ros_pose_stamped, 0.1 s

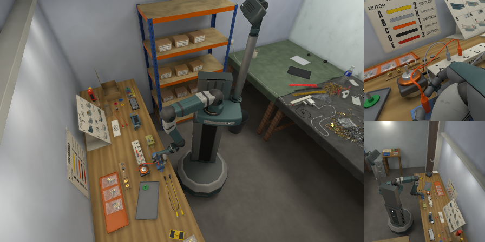R 356 -373 42, 81 -20 -55, -24 -97 0, 12, tips 18 27 106, 18 66 107, 7 44 69. Base. Camera 1029 -130 1311, -66 -6 -75, -9 100 0
pose: {position: {x: 0.3562, y: -0.3730, z: 0.0424}, orientation: {x: 0.873, y: -0.106, z: 0.473, w: 0.060}}
gripper: {position: 0.0124}
thumb: {thumb_x: 0.0179, thumb_y: 0.0273, thumb_z: 0.1062}
index: {index_x: 0.0178, index_y: 0.0655, index_z: 0.1073}
middle: {middle_x: 0.0065, middle_y: 0.0438, middle_z: 0.0686}
base: {forward: 0.0000, left: 0.0000, turn_left: 0.000}

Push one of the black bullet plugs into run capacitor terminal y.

pose: {position: {x: 0.3562, y: -0.3729, z: 0.0422}, orientation: {x: 0.872, y: -0.106, z: 0.473, w: 0.060}}
gripper: {position: 0.0102}
thumb: {thumb_x: 0.0176, thumb_y: 0.0294, thumb_z: 0.1058}
index: {index_x: 0.0170, index_y: 0.0648, index_z: 0.1074}
middle: {middle_x: 0.0065, middle_y: 0.0439, middle_z: 0.0736}
